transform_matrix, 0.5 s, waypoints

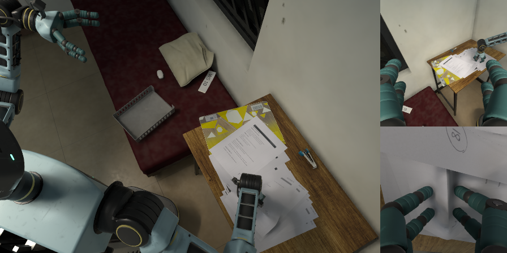R 259 -540 779, -13 -23 -97, 88 -48 0, 28, tips 18 -22 131, 19 22 131, -19 22 131, -19 -21 131. L 486 100 1291, 18 -93 -32, -98 -16 -9, 112, tips 19 66 131, 19 -66 131, -19 -66 131, -19 66 131. Camera 85 -377 1814, 38 17 -91, 32 -95 -4
right matrix: 0.463 0.877 -0.128 0.259 0.848 -0.480 -0.226 -0.540 -0.260 -0.004 -0.966 0.779; gripper: 0.028; thumb: 0.018 -0.022 0.131; index: 0.019 0.022 0.131; middle: -0.019 0.022 0.131; ring: -0.019 -0.021 0.131
left matrix: -0.035 -0.984 0.177 0.486 -0.335 -0.155 -0.929 0.100 0.942 -0.092 -0.324 1.291; gripper: 0.112; thumb: 0.019 0.066 0.131; index: 0.019 -0.066 0.131; middle: -0.019 -0.066 0.131; ring: -0.019 0.066 0.131

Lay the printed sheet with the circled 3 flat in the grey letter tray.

right matrix: 0.462 0.877 -0.128 0.259 0.848 -0.480 -0.227 -0.540 -0.260 -0.004 -0.965 0.779; gripper: 0.010; thumb: 0.018 -0.011 0.131; index: 0.019 0.014 0.131; middle: -0.019 0.013 0.131; ring: -0.019 -0.013 0.131
left matrix: -0.036 -0.983 0.177 0.486 -0.334 -0.155 -0.930 0.100 0.942 -0.093 -0.322 1.291
